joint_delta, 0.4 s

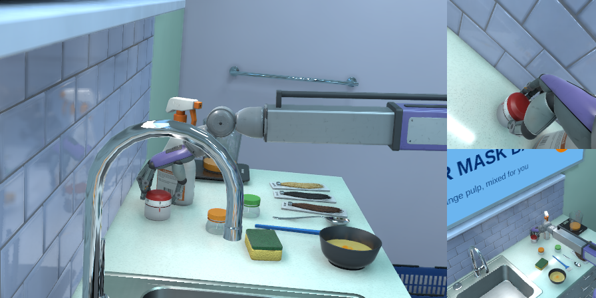R joints -23 86 265 5 -43 -8, 841 367 961, 9 5 -99, 87 47 10, 54, tips 15 13 122, 21 84 123, 3 82 123, -12 75 120, -27 77 107. Torso joints 704. Camera 158 1519 1436, 40 -88 -25, -90 -44 9

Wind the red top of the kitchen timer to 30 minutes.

R477494499348499723485t502530493i499478498m501487498r500500500l500500500 T499
